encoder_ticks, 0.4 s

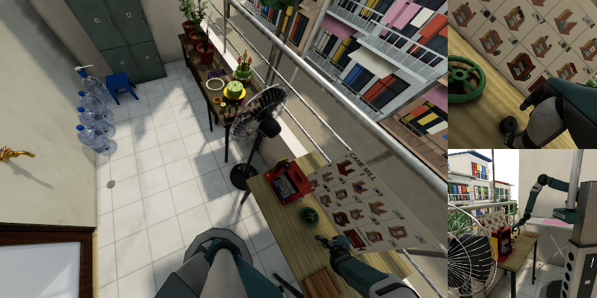R joints -59 62 102 -21 0, 342 491 32, 0 0 -100, 52 85 0, 30, tips 15 16 125, 15 78 125, 6 44 74. Torso joints 754. Base. Head 125 61. Camera -98 227 895, -28 40 -87, 82 57 0
1382,2756,3205,1807,2046,30,15,16,125,15,78,125,6,44,74,754,0,0,2048,3470,2741

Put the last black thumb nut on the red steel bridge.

1382,2768,3198,1802,2045,18,16,26,124,16,69,124,6,44,74,753,0,0,2048,3469,2741
